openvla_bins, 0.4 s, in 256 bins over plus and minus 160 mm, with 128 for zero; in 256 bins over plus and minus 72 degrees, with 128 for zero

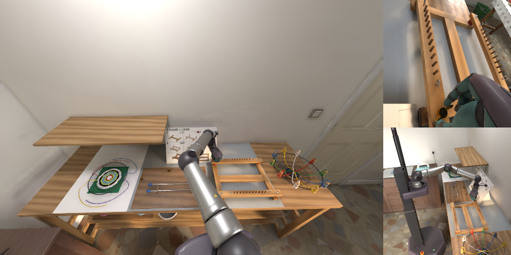R 186 250 1010, -13 72 68, 78 50 -38, 13, tips 14 27 124, 15 67 125, 7 44 75, -10 40 66, -21 39 60. Base. Camera 891, 0 -80 -60

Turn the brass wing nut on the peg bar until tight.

130 128 128 128 128 128 32 129 128 128 128 128 128 128 128 128 128 128 128 128 128 128 128 128 128
